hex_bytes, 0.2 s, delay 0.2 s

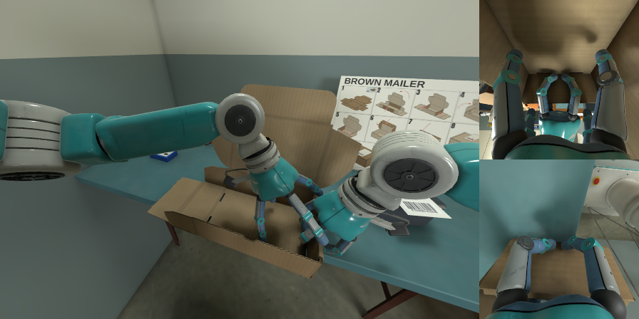R 150 319 185, -25 96 12, -85 -16 -50, 19, tips 0 -16 119, 14 0 120, 0 17 119, -15 0 119. L 102 268 199, 48 86 -17, -34 36 87, 126, tips 0 73 123, 73 0 123, 0 -73 124, -73 0 123. Base. Head 21 35. Camera 1118, 0 57 82, 100 0 0

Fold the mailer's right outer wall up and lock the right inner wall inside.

7E37EE808800800800D9980080F7FA7EF8007FF8007F38088158007FE800800800800800800000800800800800800800800800800800800800800800800800800
